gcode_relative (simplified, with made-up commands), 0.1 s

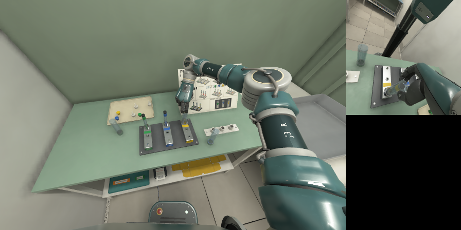R 563 -64 1017, -1 -1 -100, -94 35 0, 24, tips 12 27 124, 24 65 125, 7 67 125, -10 43 56, -22 41 51. Base. Camera 134 -1 1476, 64 1 -77, 2 -100 0

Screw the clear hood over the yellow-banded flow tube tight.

G91 G1 X-0.2 Y-0.4 Z-0.2 A-0.3 B0.0 C-8.2 S9.4
